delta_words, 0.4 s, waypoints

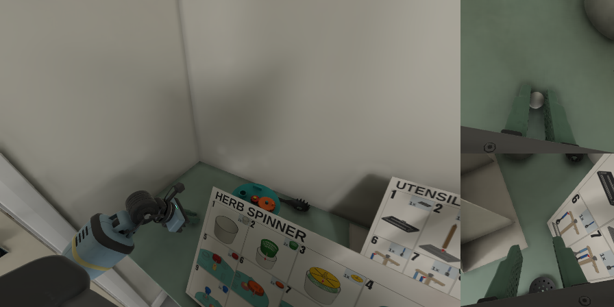R 410 336 92, -47 78 42, 66 -1 75, 37. L -132 527 356, 52 77 36, 57 0 -82, 17. Base. Head 21 34. Camera 546, 0 56 83, 100 0 0

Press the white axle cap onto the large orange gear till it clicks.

R right 0 L right 19 up 15 away 9 tipaway 0 close 17 B500500499
